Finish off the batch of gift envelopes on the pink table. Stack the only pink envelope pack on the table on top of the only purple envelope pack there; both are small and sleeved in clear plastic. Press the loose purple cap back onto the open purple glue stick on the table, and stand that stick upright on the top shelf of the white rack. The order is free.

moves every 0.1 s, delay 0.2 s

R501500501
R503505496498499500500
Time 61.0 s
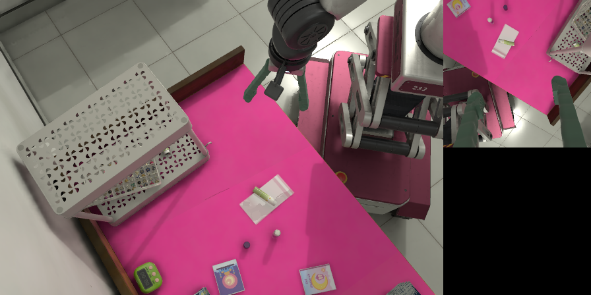C570 R528680339500600500402500518096e598570373

R506514488495497501500
R511524480493497501500
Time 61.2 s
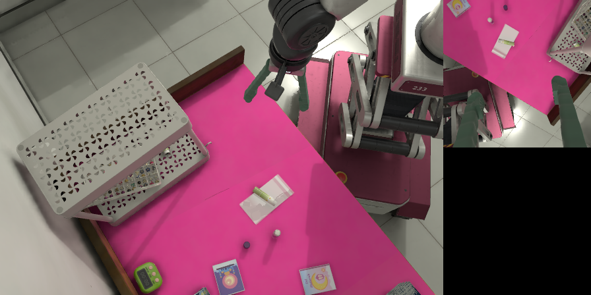C570 R528681338500600499401500517096e598570373

R515532473493496501500
R517535469493496501500
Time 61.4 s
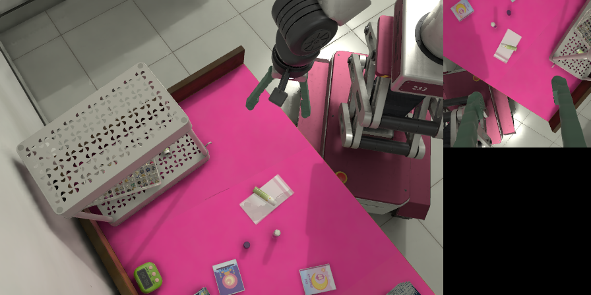C570 R529685335499600496401500515096e597570373

R518537467493496501500
R517537468492496501500
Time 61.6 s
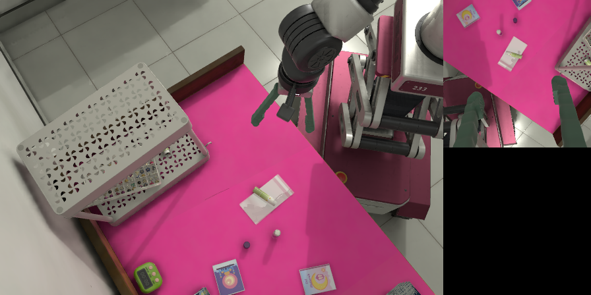C570 R533692328499600491401500512096e596571371

R516536468492496501500
R517536468492497501500
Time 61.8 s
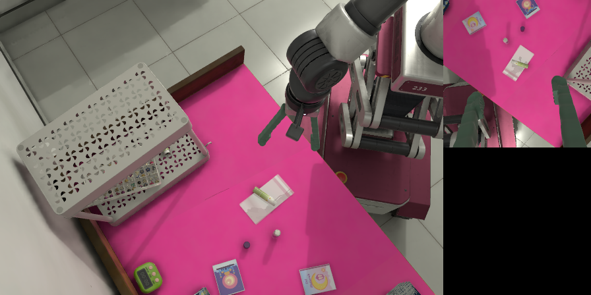C570 R538703319499599484400500508096e592575367

R518537468493497501500
R517536469493496501500
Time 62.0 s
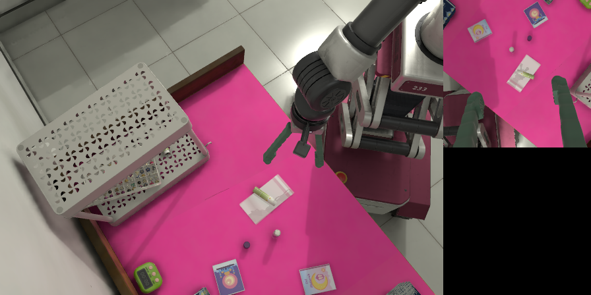C570 R540709313499598480400500506096e590576366

R517536468492496500500
R517536468492496500500
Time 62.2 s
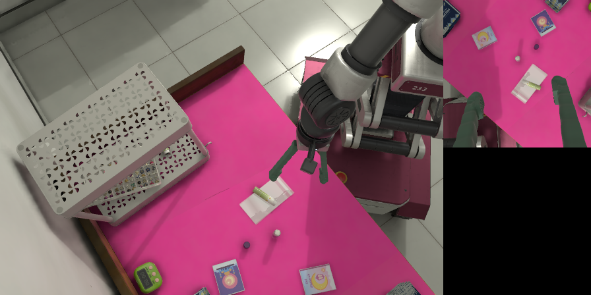C570 R544717306499597475400500504096e585581363

R517536469492496500500
R518537468492496500500
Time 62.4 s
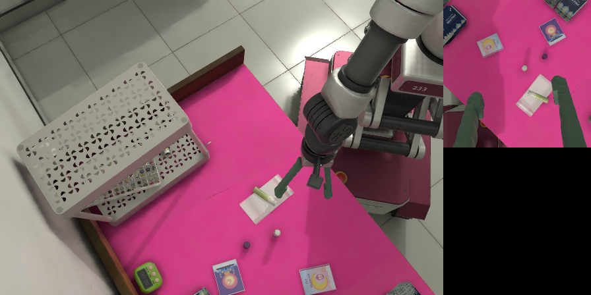C570 R548725299500595470400500501096e580586361

R517537468492496500500
R518537467492496500500
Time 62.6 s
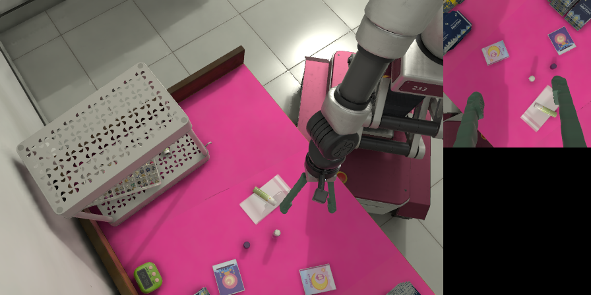C570 R552733291501594465400500498096e574593359

R518538467492496500500
R518537468492496500500
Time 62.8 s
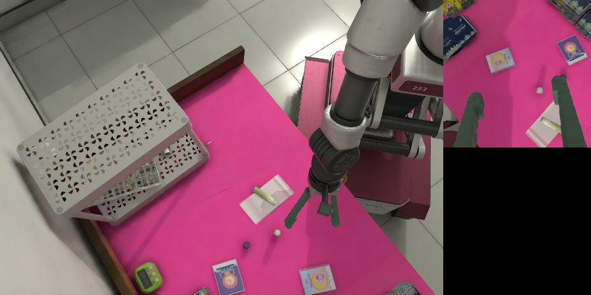C570 R556741284502592460400500495096e568601357

R518537468492496500500
R518539469492496499500
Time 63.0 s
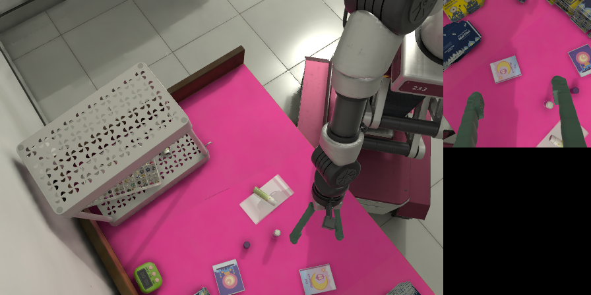C570 R560749276504589455400500492096e562611354

R517541471492496499500
R514543475492496499500
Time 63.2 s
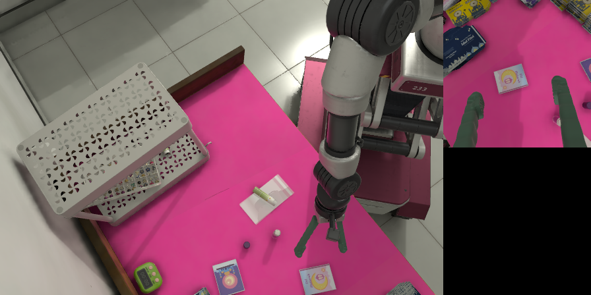C570 R564757269505587450401500490096e558621352

R512546479492496499500
R509546485492496499500
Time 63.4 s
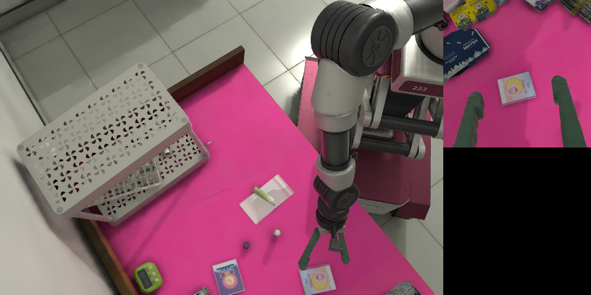C570 R567766263508584446401500487096e555634350

R507545491492495499500
R503538496494497500500
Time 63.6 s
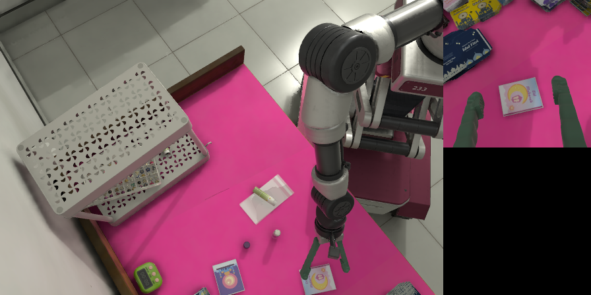C570 R569777258510581442401501484096e552648350

R501529500
R500517501
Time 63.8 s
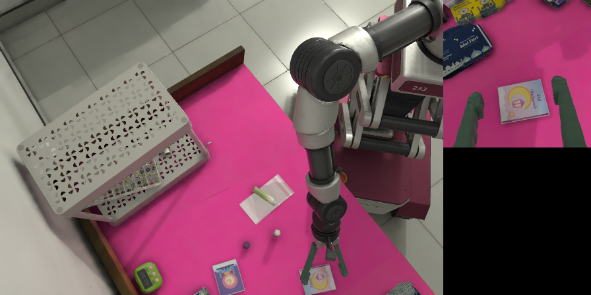C570 R570788256512577438402500481096e550668354

R500507502
hold
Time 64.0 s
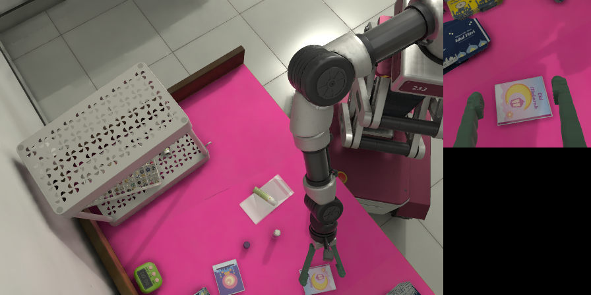C570 R570792256512577437402500481096e550671354

hold
hold
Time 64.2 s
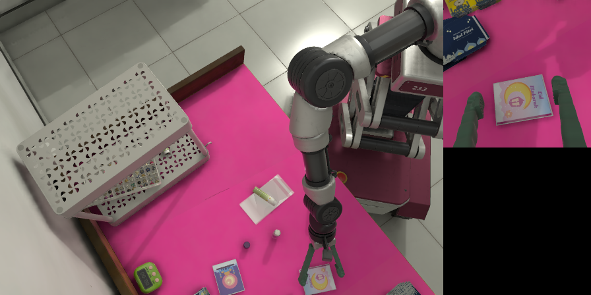C570 R570793256512577437402500481096e550673355

hold
hold
R501498502
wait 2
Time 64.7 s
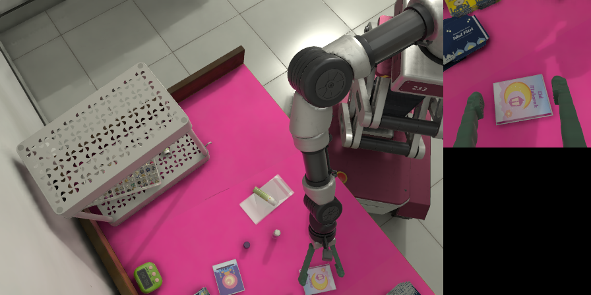C570 R570793256512577437402499481096e550673355

R500501501
R500507500
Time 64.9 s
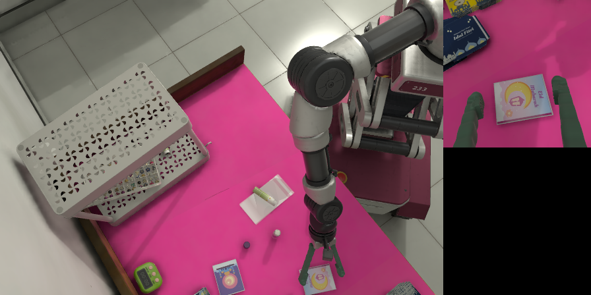C570 R570792256512577437402499481096e550672355

R500514499
R500517499
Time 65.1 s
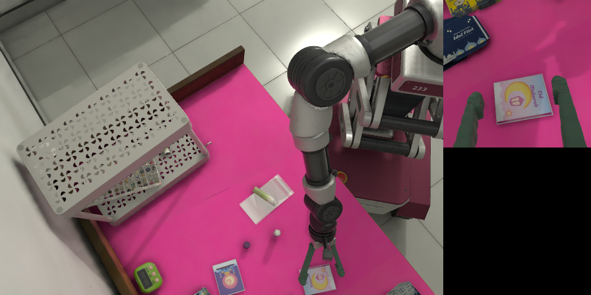C570 R570793256512577437402499481096e551674355

R500515500500501500500
R500511501
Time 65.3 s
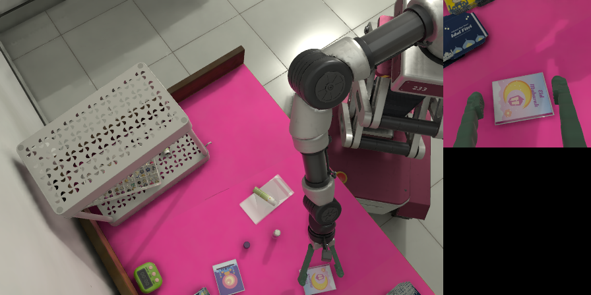C570 R570796256512577437402500481096e551676354

R500508501500501500500
R501507501
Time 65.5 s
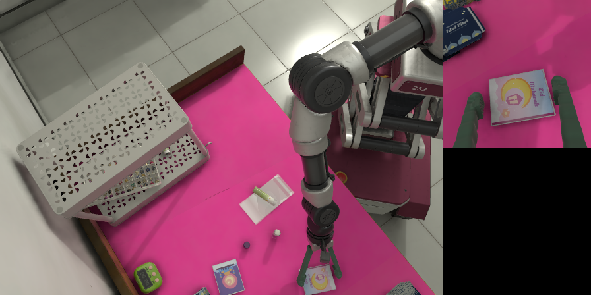C570 R570799256512577437402500481096e552679354

R500507501
R500508501
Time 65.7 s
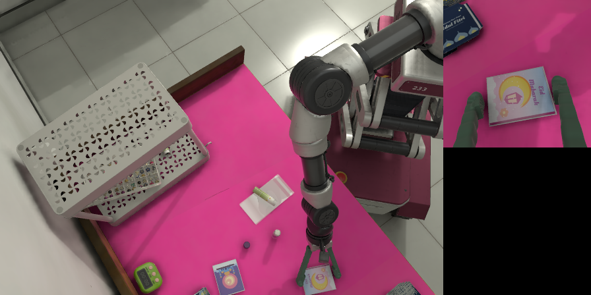C570 R570801256512577437402500482096e552681354

R500510501500501501491
hold
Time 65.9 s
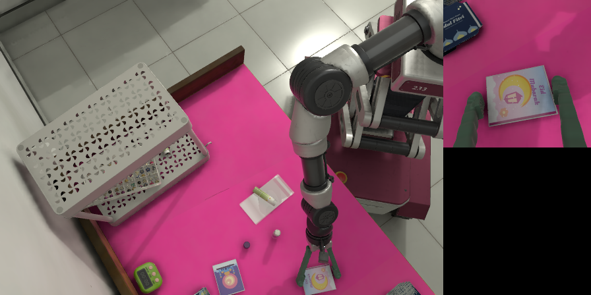C570 R570802256512577437402500482096e553682354

R500510501500501501500
hold
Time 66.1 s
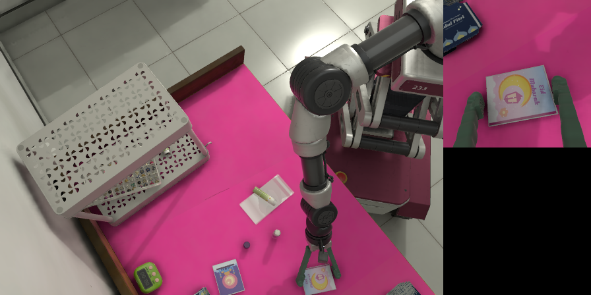C570 R570802256512577437402501482096e553683355

hold
R499511501500501501494
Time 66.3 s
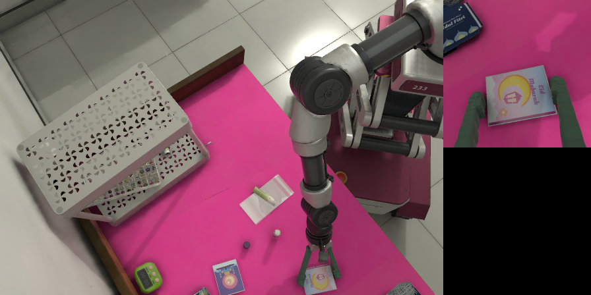C570 R570802256512576437402501482092e553683355

hold
hold
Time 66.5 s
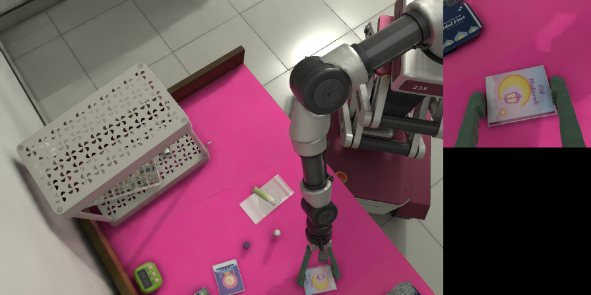C570 R570802256512576437402501482092e553683355

R499506501
R499501501501502501500
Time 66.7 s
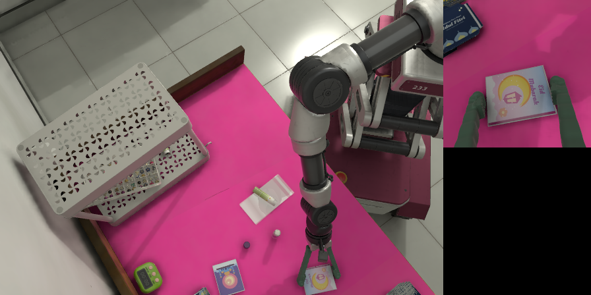C570 R570802256512576436402501482092e552684356

R495492500501508502500e505496488
R489483501500514501500e502490491
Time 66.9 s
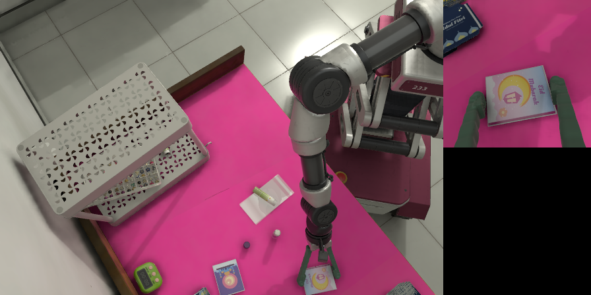C570 R570802256512576436402501482091e552683355

R481480502500517501500e502487490
R474484501500518501500
